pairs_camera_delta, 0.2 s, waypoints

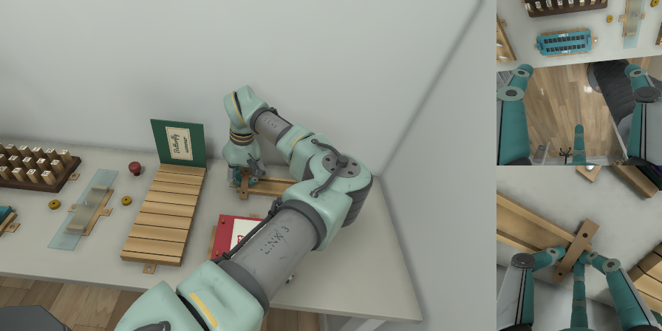R -23 39 767, -6 70 71, -99 -10 2, 17, tips 0 -33 147, 8 4 147, -7 4 147. L -622 -42 370, -6 70 71, 94 -19 27, 142, tips 0 82 147, 71 -41 147, -71 -41 147. Base. Camera 595, 5 -70 -71

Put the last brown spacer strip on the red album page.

R: position x=+0 y=+0 z=+0 grip=-17 thumb thumb_x=+0 thumb_y=+6 thumb_z=+0 index index_x=-4 index_y=-2 index_z=+0 middle middle_x=+3 middle_y=-2 middle_z=+0 | L: position x=+0 y=+0 z=+0 rotation rx=+0.1 ry=+0.0 rz=+0.0 | base forward=+0 left=+0 turn_left=+0.0
